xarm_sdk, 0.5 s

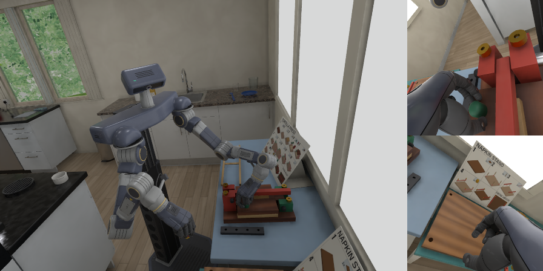R 414 -360 242, 0 0 -100, 99 17 0, 18, tips 15 24 125, 16 69 125, 7 44 74, -10 40 66, -22 39 59. L 508 4 93, 0 0 -100, 62 79 0, 29, tips 16 -25 124, 24 -69 126, 6 -69 125, -10 -40 65, -22 -40 59. Base. Camera 820 -789 887, -48 76 -43, 87 47 -13
right.set_servo_cartesian([414.4, -359.9, 241.8, -179.9, 0.1, 99.9])
right.set_gripper_position(158)
right.move_thumb(15.0, 23.6, 124.8)
right.move_index(15.6, 69.1, 125.4)
right.move_middle(6.6, 43.8, 73.8)
right.move_ring(-9.9, 40.0, 65.7)
right.move_little(-21.6, 39.1, 59.0)
left.set_servo_cartesian([508.2, 4.4, 92.9, 180.0, 0.1, 141.9])
left.set_gripper_position(254)
left.move_thumb(15.7, -24.9, 124.2)
left.move_index(23.9, -68.5, 125.8)
left.move_middle(6.5, -68.5, 125.2)
left.move_ring(-10.0, -39.5, 64.6)
left.move_little(-21.6, -39.7, 58.8)
base.move(0.0, 0.0, 0.0)

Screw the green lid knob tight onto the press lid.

right.set_servo_cartesian([414.0, -359.2, 242.2, -180.0, 0.2, 99.9])
right.set_gripper_position(157)
right.move_thumb(15.2, 22.8, 124.8)
right.move_index(15.5, 69.0, 125.4)
right.move_middle(6.5, 43.9, 73.9)
right.move_ring(-9.9, 39.9, 65.7)
right.move_little(-21.4, 39.1, 59.0)
left.set_servo_cartesian([505.5, 5.7, 93.6, 179.8, -0.1, 203.0])
left.set_gripper_position(252)
left.move_thumb(15.1, -24.9, 124.6)
left.move_index(23.9, -68.4, 125.8)
left.move_middle(6.5, -68.6, 125.1)
left.move_ring(-10.0, -40.5, 66.0)
left.move_little(-20.6, -38.7, 59.8)
base.move(0.1, -0.1, 0.0)
